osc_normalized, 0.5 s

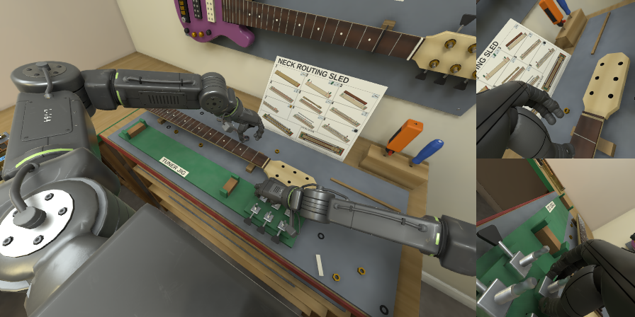R 393 125 56, 20 22 -95, 1 97 23, 20, tips 12 22 104, 20 54 105, 5 55 105, -9 35 47, -18 35 43. L 483 241 185, 0 -1 -100, -82 57 0, 32, tips 12 -17 104, 20 -62 106, 5 -62 105, -8 -34 55, -18 -33 50. Base. Head 33 52. Camera 117 43 616, 51 34 -79, 55 -84 0

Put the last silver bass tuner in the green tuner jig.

[0.024, 0.023, -0.035, -0.296, 0.307, 0.000, 0.87, 0.000, 0.000, 0.000, 0.000, 0.000, 0.000, 0.000, 0.000, 0.000, 0.000, 0.000, 0.000, 0.000, 0.000, 0.000, 0.002, 0.001, -0.001, 0.000, 0.000, 0.000, 0.20, 0.000, 0.000, 0.000, 0.000, 0.000, 0.000, 0.000, 0.000, 0.000, 0.000, 0.000, 0.000, 0.000, 0.000, 0.000, 0.000, 0.000, 0.000, 0.000, 0.000]
